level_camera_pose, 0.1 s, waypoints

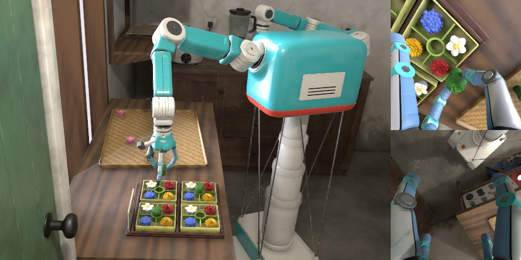R 337 512 1926, 0 100 0, -94 0 -33, 126, tips 0 -73 123, 72 0 123, 0 72 123, -72 0 123. L -76 702 1184, 0 100 2, -100 0 3, 27, tips 0 21 123, 89 0 115, 0 -19 123, -91 0 113. Base. Camera 792, 2 43 90, 100 -5 0
R584628732500600500406500467126t500500500i500500500m500500500r500500500 L481675546500600502400500503027t500500500i500500500m500500500r500500500 B500500500

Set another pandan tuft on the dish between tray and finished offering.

L480677537500600501400500499013t500498499i504500497m500505498r499500499 B499500500
